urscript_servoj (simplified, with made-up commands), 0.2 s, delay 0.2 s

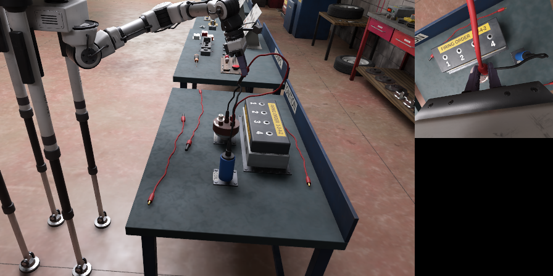R joints -41 108 78 88 -93 -85 -40, 850 -70 1119, 37 -7 -93, -18 -98 0, 18. Torso joints 643. Base. Camera 732 -1163 1502, 0 85 -53, 100 4 6
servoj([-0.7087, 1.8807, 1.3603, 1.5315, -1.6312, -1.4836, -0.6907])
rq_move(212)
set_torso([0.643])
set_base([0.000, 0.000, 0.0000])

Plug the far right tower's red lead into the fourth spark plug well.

servoj([-0.7454, 1.7604, 1.3465, 1.5269, -1.5773, -1.3078, -0.3574])
rq_move(254)
set_torso([0.642])
